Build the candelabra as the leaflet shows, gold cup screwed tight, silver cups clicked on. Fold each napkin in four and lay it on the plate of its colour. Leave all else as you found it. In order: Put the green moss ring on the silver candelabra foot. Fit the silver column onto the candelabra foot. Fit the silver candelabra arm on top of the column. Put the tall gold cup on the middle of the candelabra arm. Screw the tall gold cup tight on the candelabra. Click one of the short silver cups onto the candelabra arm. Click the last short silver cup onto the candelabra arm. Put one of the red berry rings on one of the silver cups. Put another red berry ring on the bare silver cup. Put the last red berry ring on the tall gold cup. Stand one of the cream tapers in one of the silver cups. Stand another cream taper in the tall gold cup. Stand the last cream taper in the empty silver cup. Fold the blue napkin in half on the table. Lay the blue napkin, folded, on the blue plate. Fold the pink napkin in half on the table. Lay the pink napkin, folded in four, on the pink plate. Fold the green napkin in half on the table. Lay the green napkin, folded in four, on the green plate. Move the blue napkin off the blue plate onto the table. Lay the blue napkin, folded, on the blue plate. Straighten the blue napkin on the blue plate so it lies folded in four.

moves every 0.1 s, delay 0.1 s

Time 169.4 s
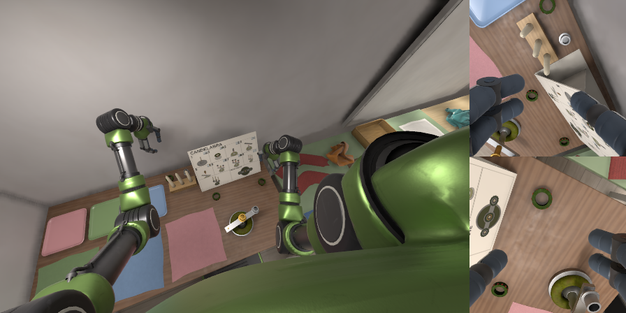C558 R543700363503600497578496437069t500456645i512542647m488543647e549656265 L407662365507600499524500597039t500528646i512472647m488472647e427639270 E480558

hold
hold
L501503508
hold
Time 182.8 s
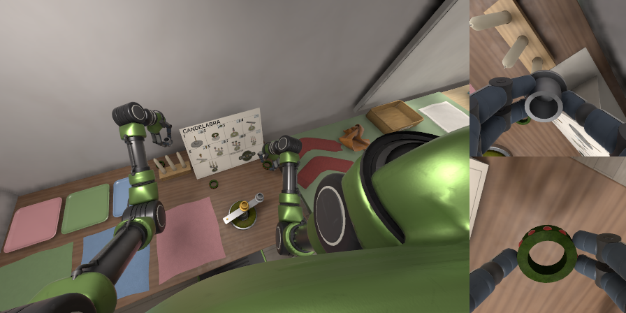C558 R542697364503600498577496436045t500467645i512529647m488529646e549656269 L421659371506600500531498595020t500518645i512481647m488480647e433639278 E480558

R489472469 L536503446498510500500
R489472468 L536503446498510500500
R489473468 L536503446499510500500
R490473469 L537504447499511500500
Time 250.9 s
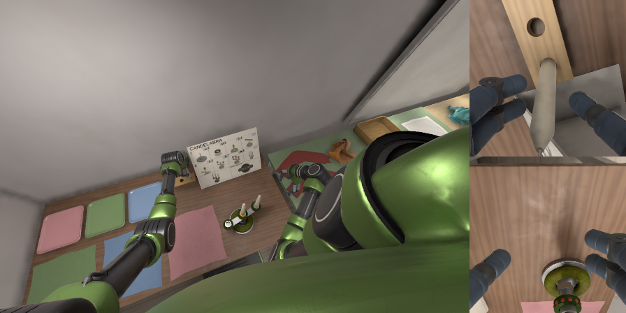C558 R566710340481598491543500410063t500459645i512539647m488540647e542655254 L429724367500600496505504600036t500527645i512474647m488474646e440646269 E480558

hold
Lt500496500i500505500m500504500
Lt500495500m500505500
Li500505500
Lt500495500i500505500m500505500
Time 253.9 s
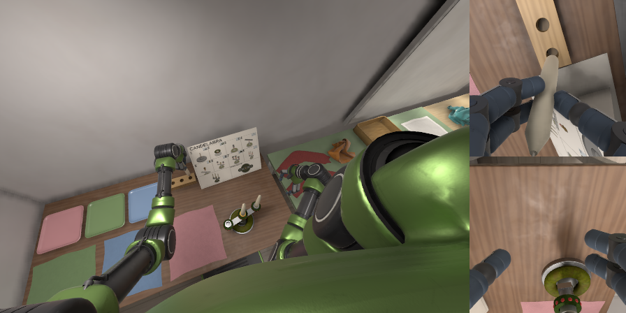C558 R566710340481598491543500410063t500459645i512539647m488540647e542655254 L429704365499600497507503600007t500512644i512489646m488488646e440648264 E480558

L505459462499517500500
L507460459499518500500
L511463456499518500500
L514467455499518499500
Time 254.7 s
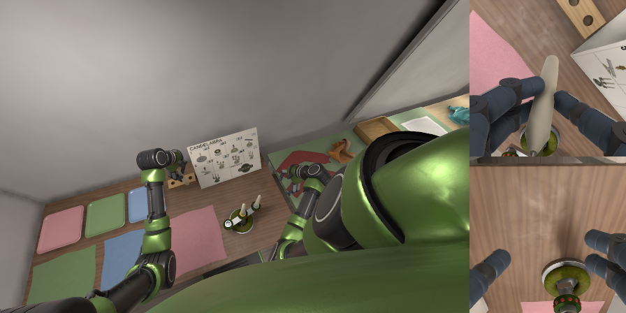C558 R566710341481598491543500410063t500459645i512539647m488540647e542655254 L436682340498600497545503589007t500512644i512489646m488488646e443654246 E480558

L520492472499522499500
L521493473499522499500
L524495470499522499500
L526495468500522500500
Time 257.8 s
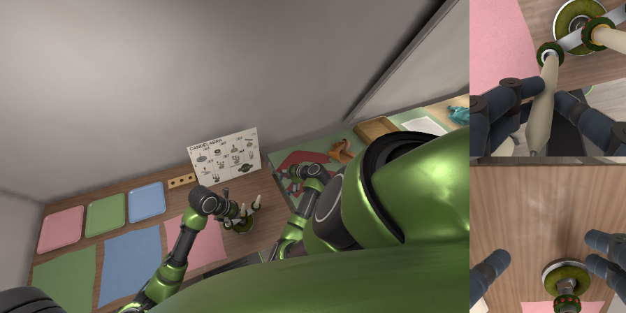C558 R566710341481598491543500410063t500459645i512539647m488540647e542655255 L493685293496600500600504498007t500512644i512489646m488488646e442656219 E480558

L501504499501500502500
L501505499501500502500
L501505499501500502500
L501504499500500502500
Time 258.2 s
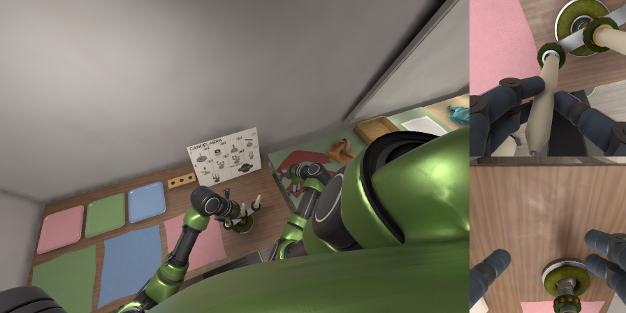C558 R566710341481598491543500410063t500459645i512539647m488540647e542655255 L493686293494600501600506498007t500512644i512489646m488488646e442656220 E480558

L501503499500500502500
hold
L500501499
hold
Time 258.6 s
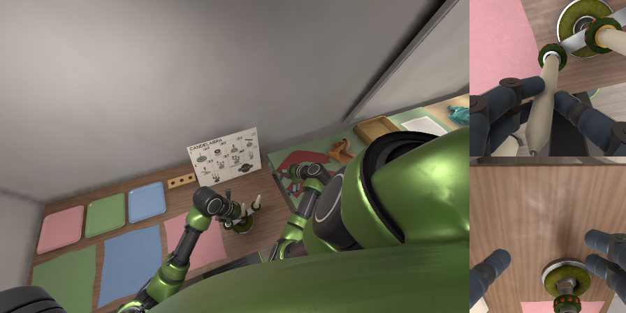C558 R566710341481598491543500410063t500459645i512539647m488540647e542655255 L493687293492600501600508498007t500512644i512489646m488488646e442656220 E480558

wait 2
L500501499
L500502499
L500504499
L499505499
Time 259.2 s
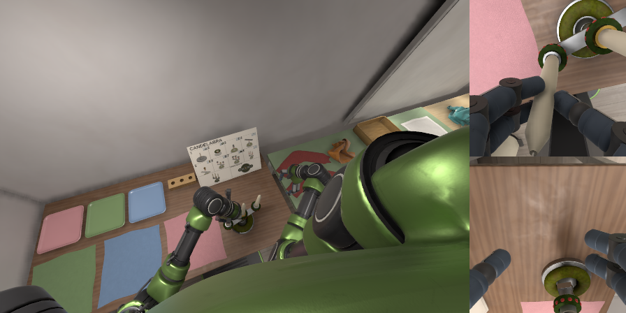C558 R566710341481598491543500410063t500459645i512539647m488540647e542655255 L493688294492600501600508498007t500512644i512489646m488488646e442656220 E480558

L499506499
L499506499
L500506499
L500507499
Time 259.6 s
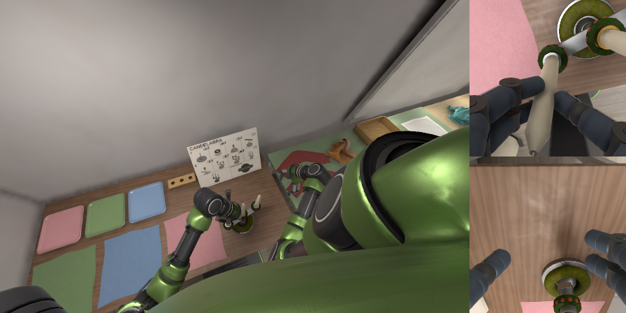C558 R566710341481598491543500410063t500459645i512539647m488540647e542655255 L493690294492600500600508498007t500512644i512489646m488488646e442656220 E480558

L500507499
L500507498
L500506498t500491497i500510496m500511495
L500506499
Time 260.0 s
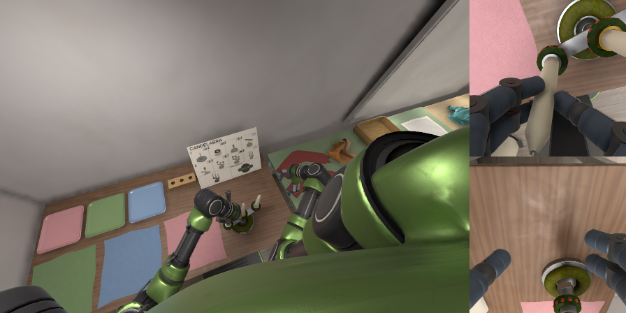C558 R566710341481598491543500410063t500459645i512539647m488540647e542655255 L493692294492600500600508498007t500512644i512489646m488488646e442656219 E480558

L500505499
L500504499
hold
L499502499
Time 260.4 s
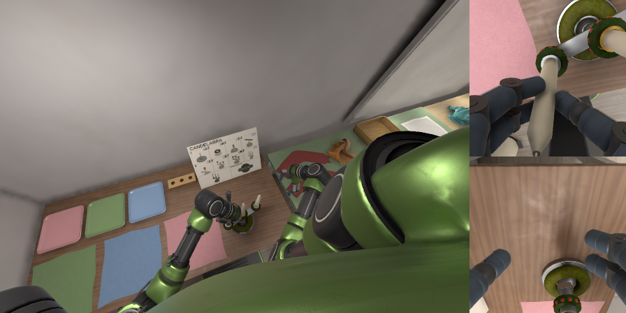C558 R566710341481598491543500410063t500459645i512539647m488540647e542655255 L493694294492600501600508498007t500513645i512489646m488489646e442656219 E480558

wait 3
Rt500502500i500498500m500498500 Lt500495498i500505498m500505498
Rt500507499i500495499m500495499 Lt500499500i500501500m500501500
Rt500503500i500498500m500498500 Lt500502500i500498500m500498500
Rt500500501 Lt500503500i500497500m500497500
Rt500498500 Lt500504500i500496500m500496500
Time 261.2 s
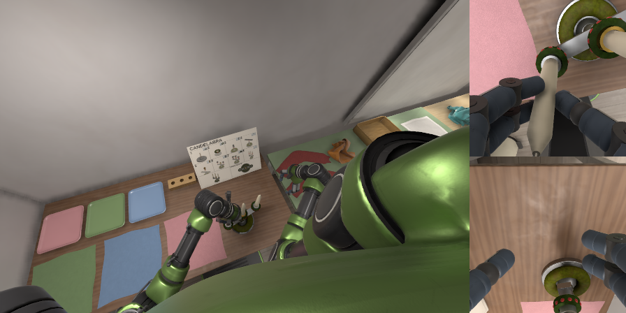C558 R566710341481598491543500410056t500463645i512536646m488536646e542655255 L493694294492600501600508498009t500514645i512489646m488488646e441656219 E480558

Ri500501500 Lt500508500i500490500m500491500
Lt500516500i500482500m500483500
Lt500521500i500478500m500478500
hold
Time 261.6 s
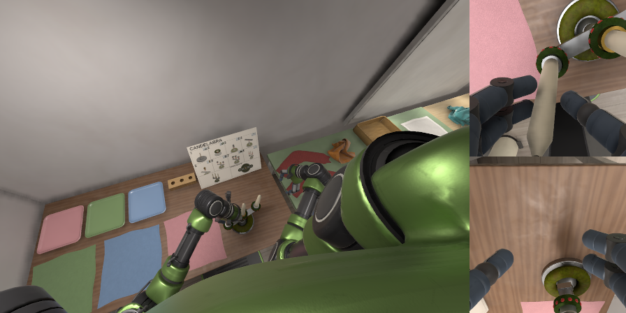C558 R566710341481598491543500410059t500462645i512537647m488537647e542655255 L493695294492600500600508498020t500520645i512482646m488482646e441656218 E480558

Lm500490500
hold
hold
hold
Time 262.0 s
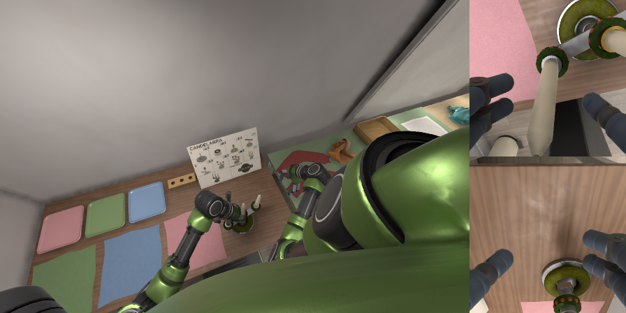C558 R566710341481598491543500410059t500462645i512538646m488537647e542655255 L493695294492600501600508498059t500539645i512463646m488463646e441656219 E480558

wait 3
L500498499
L500495499
R499498500500499500500 L500487499
R497495501501498499500 L500479499
R494489504501494499500 L500468499
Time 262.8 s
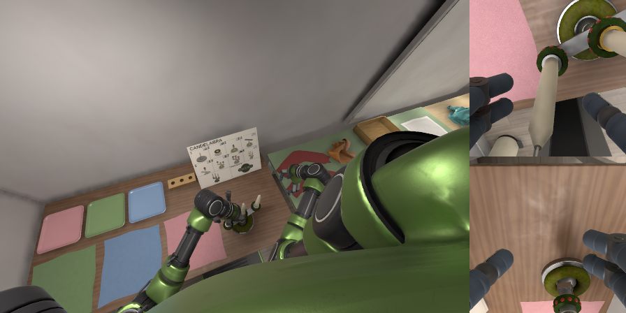C558 R565710341481598491544500410059t500462645i512538646m488537647e542655255 L493692294492600501600508498059t500539645i512463646m488463646e442656219 E480558

R490481507502490498500 L500459499
R487473512502486497500 L497454502
R483467515503483497500 L492454508500499500500
R481464516503482497500 L484462517500495499500
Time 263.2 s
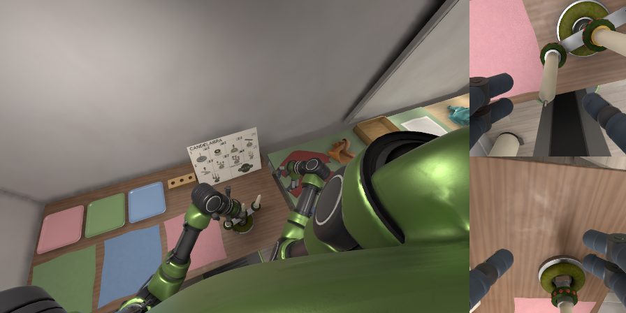C558 R563705343484598491552501415059t500462645i512538646m488537647e543655256 L493681294492600501600508498059t500539645i512463646m488463646e443656222 E480558

R479463515503481497500 L475477528500491499500
R478464514503480496500 L469490535500487498500
R476465511503480496500 L465498539500486498500
R475468509503480497500 L464502540500486498500
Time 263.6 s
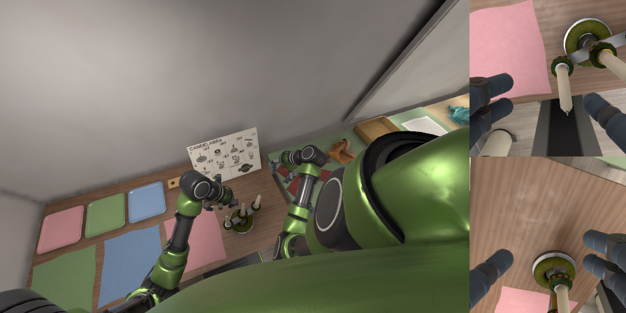C558 R556692349491599492571501430059t500462645i512538646m488537647e546656260 L485672303494600500599506508059t500539645i512463646m488463646e446656229 E480558

R474470505503480498500 L464503540501486498500
R474473503503479498500 L467503537501487498500
R473474500503479498500 L471503532501489498500
R471476498503480498500 L478502525501492499500
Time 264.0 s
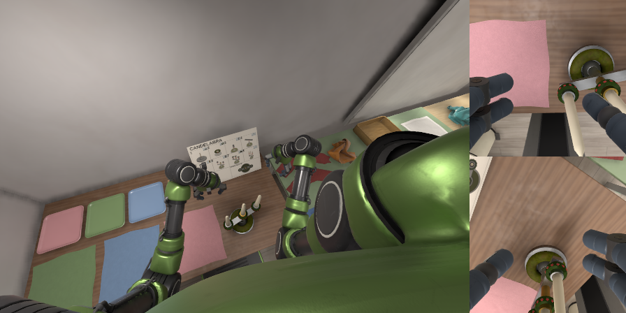C558 R547682351496600494585500448059t500462645i512538646m488537647e548656265 L474673316497600499597503523059t500539645i512463646m488463646e447656235 E480558

R470476497504480498500 L484501517500494499500
R471478496504481498500 L490500510
R474480496503482498500
R478484496502485498500
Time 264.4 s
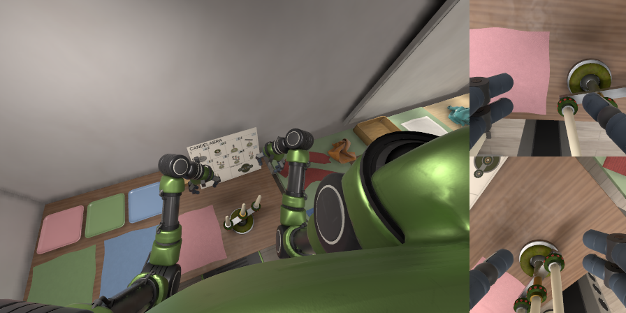C558 R538675350500600498595499468059t500462645i512538646m488537647e549656268 L469674322499600499596502530059t500539645i512463646m488463646e447655239 E480558

R484488497501489499500 L499500499
R490492498501493500500
hold
hold
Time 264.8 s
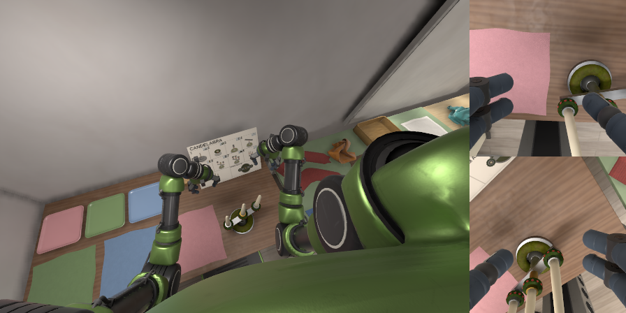C558 R533671350501600500598498480059t500462645i512538646m488537647e549656270 L468674322498600499595502530059t500539645i512463646m488463646e447655240 E480558

hold
hold
B500502500
B500507500
B500515500
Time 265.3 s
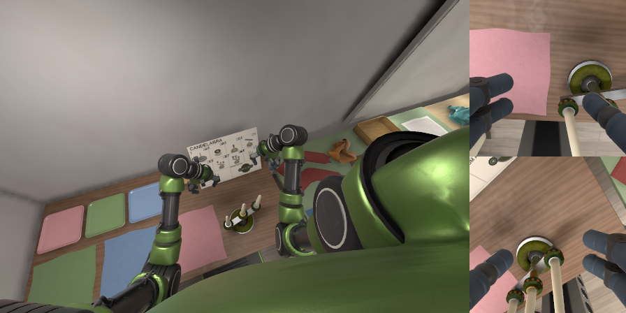C558 R533671350501600500598499481059t500462645i512538646m488537647e549656270 L468674322498600499595502530059t500539645i512463646m488463646e447655239 E480558

B500523500
R495498497 B500531500
B500538500
B500545500
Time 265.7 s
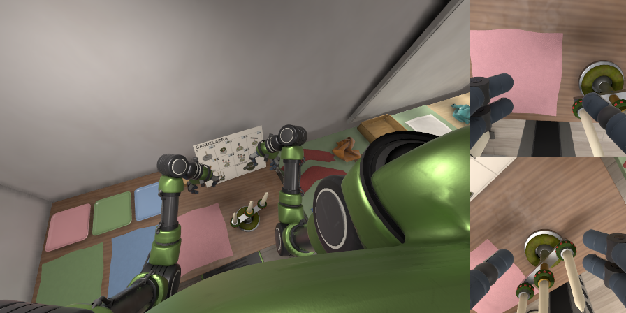C558 R532671349501600500598499481059t500462645i512538646m488537647e549656270 L467674322498600499595502530059t500539645i512463646m488463646e447655239 E480558

B500550500
B500555499
B500560499
B500563500
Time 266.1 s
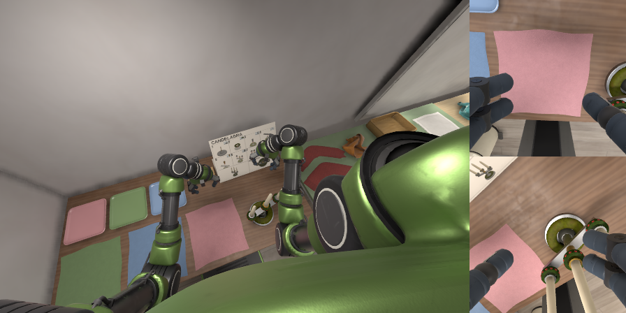C558 R532671349501600500598499481059t500462645i512538646m488537647e551656271 L468674322498600499595502530059t500539645i512463646m488463646e449655240 E480558

B500566500
B500568500
B500569500
B500568500
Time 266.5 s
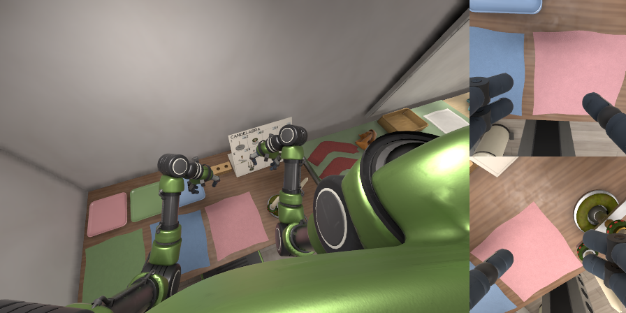C558 R533671350501600500598499481059t500462645i512538646m488537647e552656272 L468674322498600499595502530059t500539645i512463646m488463646e450655241 E480558

B501567499
B501565499
B500562500
B500559500
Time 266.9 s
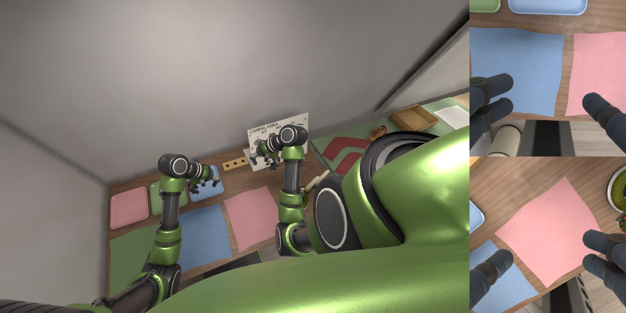C558 R533671350501600500598499481059t500462645i512538646m488537647e552656272 L468674322498600499595502530059t500539645i512463646m488463646e450655241 E480558

B500554500
B500549500
B500543500
B500536500
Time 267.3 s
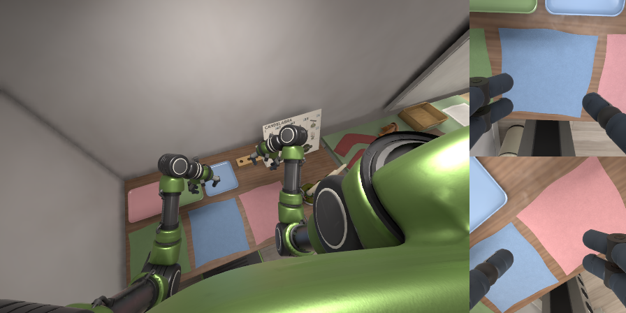C558 R533671350501600500598499481059t500462645i512538646m488537647e552656272 L469674322499600499595502530059t500539645i512463646m488463646e450655241 E480558

B500528500
B500521500
B500514500
hold
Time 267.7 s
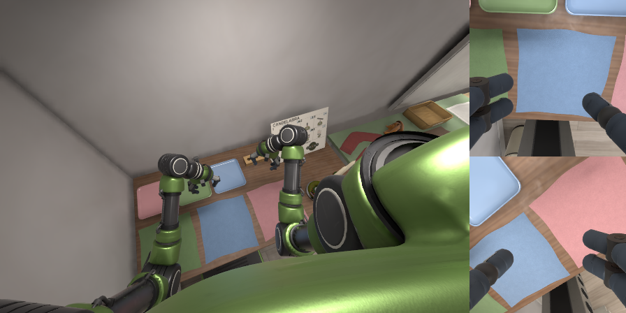C558 R533671350501600500598499481059t500462645i512538646m488537647e551656271 L469674322499600499595502530059t500539645i512463646m488463646e449655240 E480558

hold
hold
hold
hold
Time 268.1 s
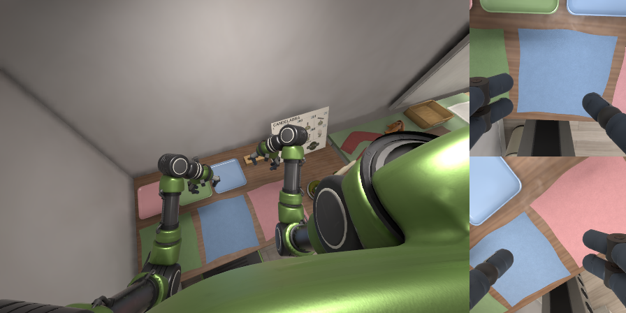C558 R533671350501600500598499481059t500462645i512538646m488537647e548656270 L468674322498600499595502530059t500539645i512463646m488463646e446655239 E480558

hold
hold
R499503498e500504501 L499503499e500504501
R500511499e500511501 L500511499e500511501
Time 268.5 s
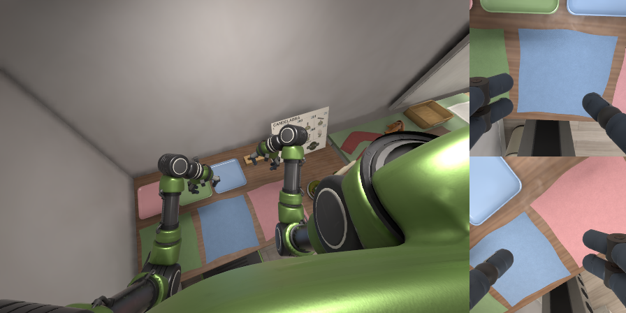C558 R533671350501600500598499481059t500462645i512538646m488537647e549656270 L468674322498600499595502530059t500539645i512463646m488463646e447655240 E480558

R501520499e500519500 L501520499e500519500
R501528499e500524498 L501528499e500525498
R500531499e500527498 L500532499e500527498
R499531499e500528498 L499531498e500528498
